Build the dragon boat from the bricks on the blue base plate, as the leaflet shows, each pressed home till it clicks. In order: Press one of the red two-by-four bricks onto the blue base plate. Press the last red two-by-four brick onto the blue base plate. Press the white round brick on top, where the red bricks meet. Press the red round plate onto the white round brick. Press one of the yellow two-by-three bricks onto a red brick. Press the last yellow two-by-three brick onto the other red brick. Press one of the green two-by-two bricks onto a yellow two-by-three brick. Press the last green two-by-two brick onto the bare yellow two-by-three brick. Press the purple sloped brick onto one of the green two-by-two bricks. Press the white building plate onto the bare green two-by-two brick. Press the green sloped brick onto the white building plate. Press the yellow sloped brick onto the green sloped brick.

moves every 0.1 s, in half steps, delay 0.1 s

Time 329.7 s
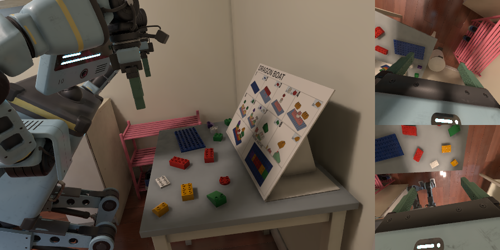C523 R464538390499600501520501402110e412505338 L451539498501600500479501598110e411521553

hold
L500502500
R500502500
Re499490496 Le499492502
Re498482494 Le495488505
Re500478494 L500502500e496486507
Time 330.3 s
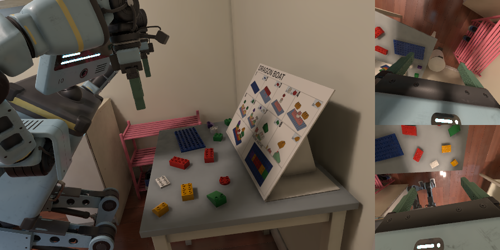C523 R464539390499600501520501402110e412504337 L452539498501600500479500598110e411520553

R500504500e500478494 Le496486507
Re498474494 Le494482508
Re500472494 Le494480508
Re500468494 Le494478508
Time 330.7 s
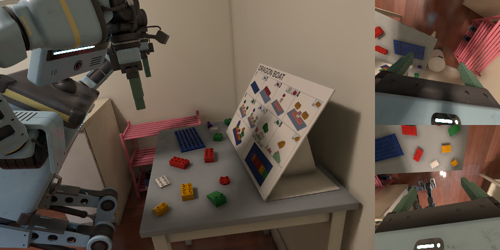C523 R464539390499600501520501402110e411499336 L452539498501600500479500598110e410516555

Re500468494 Le494476508
Re500468494 L500502500e494478508
Re500468494 Le494478508
Re501468496 Le494476508
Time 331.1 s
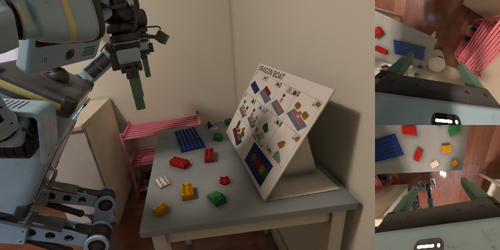C523 R464539390499600501520501402110e411492335 L452539498501600500479500598110e408511556

Re503468495 L500500500e495478505
Re503468495 Le495476505
R500500500e501468498 L500500500e495476505
Re501470498 Le495478505
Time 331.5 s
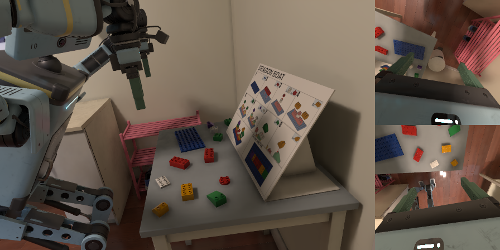C523 R464539390499600501520501402110e412484334 L452539498501600500479500598110e407506558

Re503474497 L500500500e497480505
Re503478497 L500498500e497482503
R500498500e502484499 Le497488503
Re500488500 Le499490502
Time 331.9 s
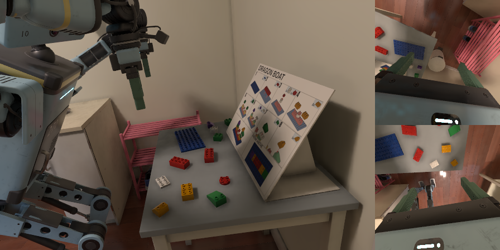C523 R464539390500600501520501402110e412478333 L451539498501600500479500598110e406502558

L500498500
hold
hold
hold
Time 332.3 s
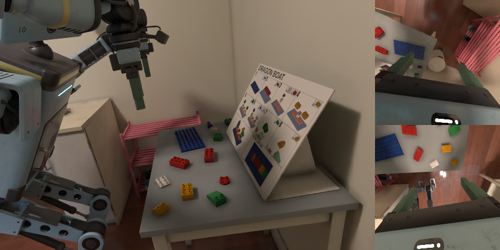C523 R464539390499600501520501402110e413477333 L452539498501600500479500598110e406500559

B500500499
B503498491
B509493478
B515489464
B519485452
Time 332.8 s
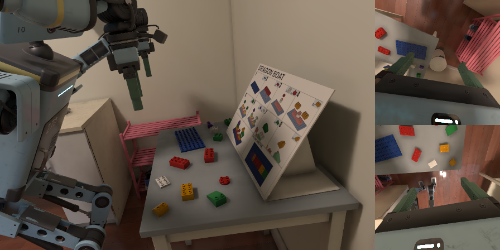C523 R463538386500600500517500401110e411477330 L454539494501600499482501598110e412500556

B522482442
B525479434
B527478429
B527477428
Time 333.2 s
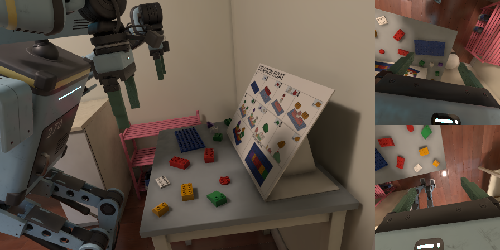C523 R463538359500600501500501400110e402477314 L473539468501600499499501600110e441500536

L500500500 B527478430
B525479434
B522482442
B518485452
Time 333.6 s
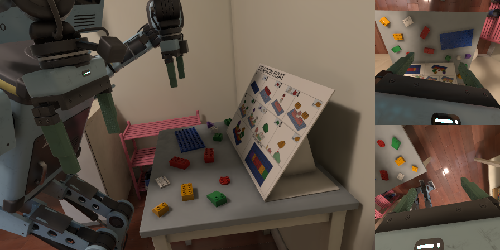C523 R456538327500600501479501402110e386477296 L489539431500600500521500598110e472500504

B513489464
B508494478
hold
hold
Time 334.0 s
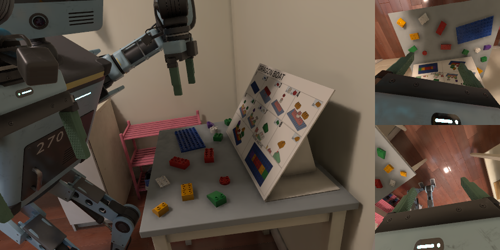C523 R449539310500600501467501405110e376477288 L494539410500600500532500595110e485500485

hold
hold
hold
hold
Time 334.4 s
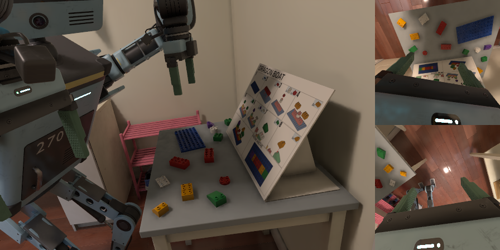C523 R449538311500600501467501405110e376477288 L493539410501600499532500595110e485500485

hold
L501510504500490500497
L504522505502478499489
L509540510502462499500
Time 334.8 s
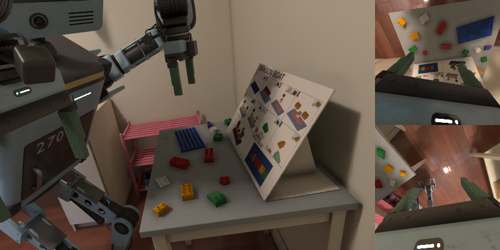C523 R449538311500600501467501405110e376477288 L494540410501600499529500596107e485501486

L512558513500444500489
L514572519500430500500
L514578521500422500489e501520525
L516582520500420500500
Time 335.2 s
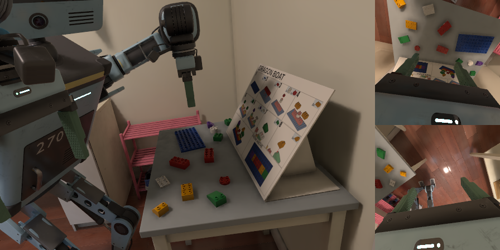C523 R449538311500600501467501405110e376477288 L496552413500600500489500599088e486505489

L516582518500418500490
L516584518500418500500
L516582520499418498489
L516582518499420498500e502528514
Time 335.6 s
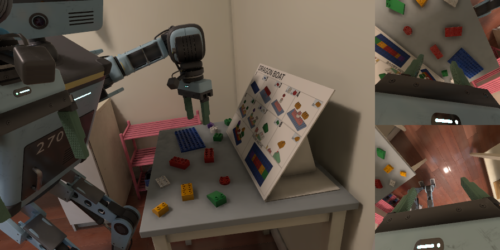C523 R449538311500600501467501405110e376477288 L500570417500600500434500575067e487512493

L514580519500422500494e503528510
L513572515500434500500e504528507
L510562512500450500500
L506546507500468500500
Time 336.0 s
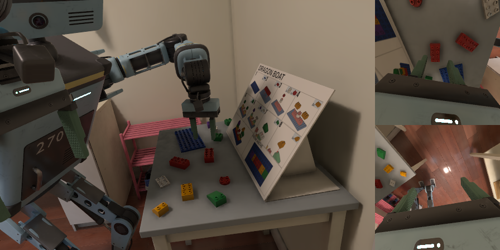C523 R449538311500600501467501405110e376477288 L503587421500600500404500527049e488518495

L503526503500484500500
L501512502499494498500
hold
L500500500500500500500
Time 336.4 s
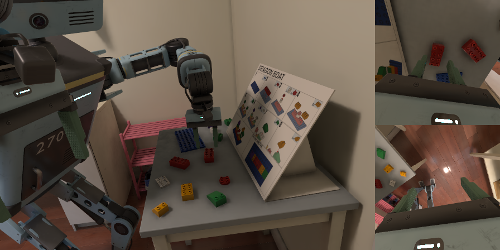C523 R449538311500600501467501405110e376477288 L504594423500600500401500511049e488521495

hold
hold
hold
L502506499
L504516501
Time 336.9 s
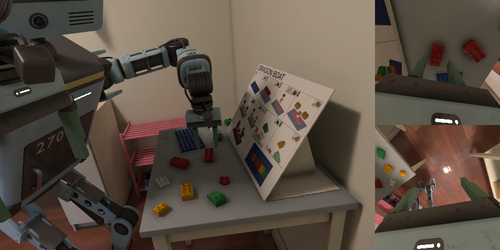C523 R449538311500600501467501405110e376477288 L504594423500600500401500511049e488521495

L504530501500498500500
L504538501
L502532499
L500522500
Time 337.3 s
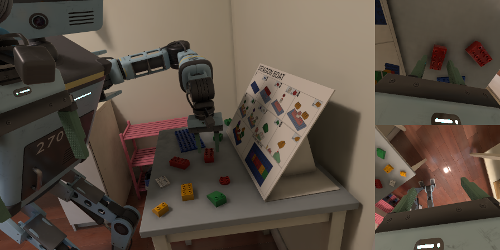C523 R449538311500600501467501405110e376477288 L505600423500600500401500510049e489525495

L500512500
L500506500
hold
hold
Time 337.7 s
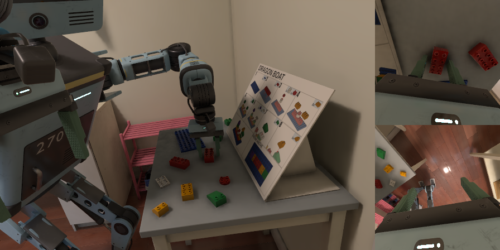C523 R449538311500600501467501405110e376477288 L505604423500600500401500510049e489526494

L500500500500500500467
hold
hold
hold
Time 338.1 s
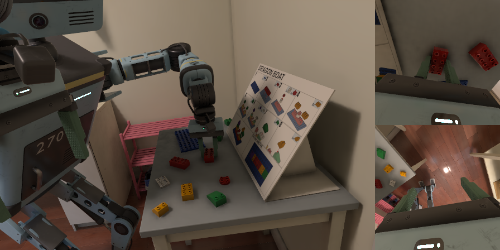C523 R449538311500600501467501405110e376477288 L505604423500600500401500510031e489526494

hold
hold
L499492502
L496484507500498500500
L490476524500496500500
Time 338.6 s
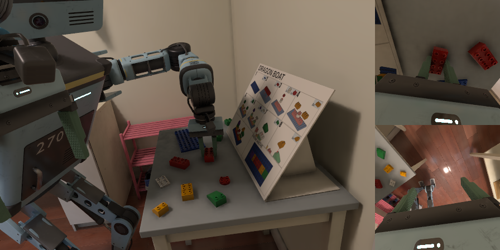C523 R449538311500600501467501405110e376477288 L505602423500600500401500510030e489526495

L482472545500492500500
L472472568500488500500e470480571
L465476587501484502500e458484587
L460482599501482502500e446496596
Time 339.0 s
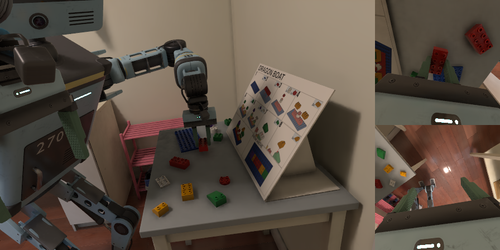C523 R449538311500600501467501405110e376477288 L500597435500600500400500503031e485523505

L459490603502482501500e438504597
L457496604502482501500e428512598
L458500599500482500500e418518592
L463506588500486500500
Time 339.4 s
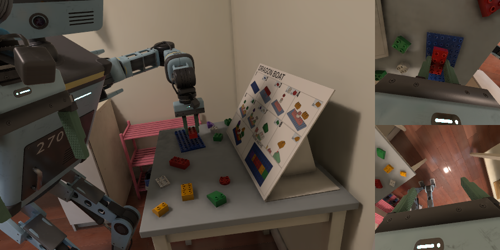C523 R449538311500600501467501405110e376477288 L491595457500600500401500489030e471523526

L472508570502488499500
L482508547502492501500
L488508524501496502500
L495508510500498500500
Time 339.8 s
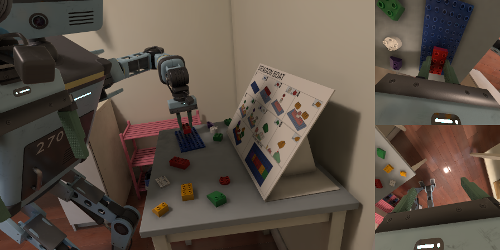C523 R449538311500600501467501405110e376477288 L485596471500600500402500481030e456528540

L499508502
L500508500
L502506499
L502506499
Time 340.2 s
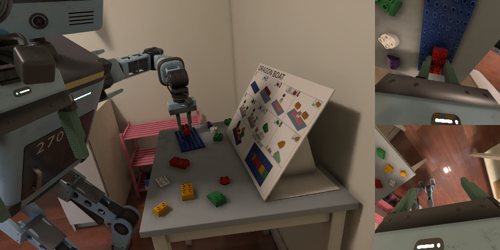C523 R449538311500600501467501405110e376477288 L484598471500600500402500480030e455529541

hold
L500502500
hold
hold
L500504500
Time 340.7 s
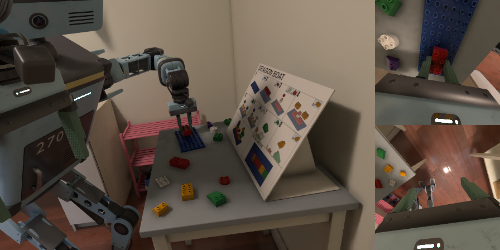C523 R449538311500600501467501405110e376477288 L485599471500600500402500480030e455529541

L502508499
L502508499500502500500
L502506499
L500506500
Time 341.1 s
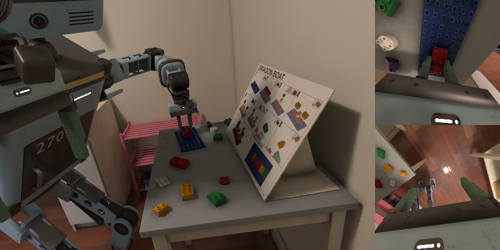C523 R449538311500600501467501405110e376477288 L485600471500600500402500481030e455529540

L500504500
L500504500
L500506500
L498516501
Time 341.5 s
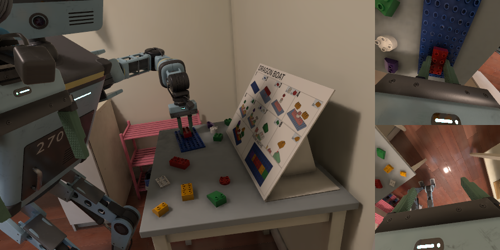C523 R449538311500600501467501405110e376477288 L485601471500600500402500481030e455529540

L497526503
L497528503
hold
L497514503
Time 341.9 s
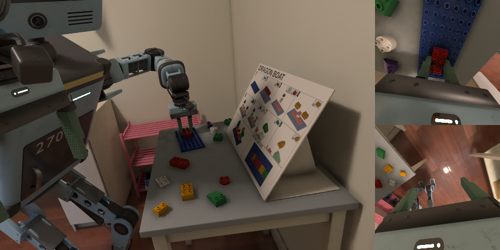C523 R449538311500600501467501405110e376477288 L485602471501600500402501481030e456529540

L498504501
L500502500
hold
hold
